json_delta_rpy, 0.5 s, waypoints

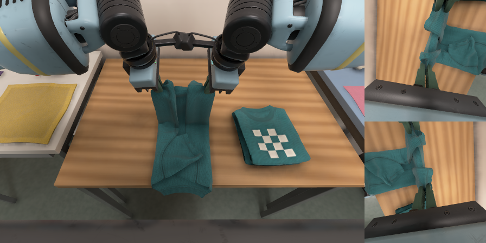R 531 -71 186, 30 15 -94, 95 0 31, 6. L 536 64 186, 30 -14 -94, -95 1 -30, 5. Base. Head 0 54. Camera 183 0 513, 59 0 -81, 0 -100 0

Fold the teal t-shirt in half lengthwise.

{"right": {"position": {"x": 37.5, "y": -0.1, "z": 0.6}, "rotation": {"roll": 0.0, "pitch": -0.2, "yaw": 0.0}, "grip": 0.04}, "left": {"position": {"x": 38.1, "y": 1.1, "z": 0.3}, "rotation": {"roll": 0.0, "pitch": -0.3, "yaw": 0.1}, "grip": 0.01}, "base": {"forward": -37.1, "left": 0.0, "turn_left": 0.0}, "head": {"pan": -0.1, "tilt": 0.0}}
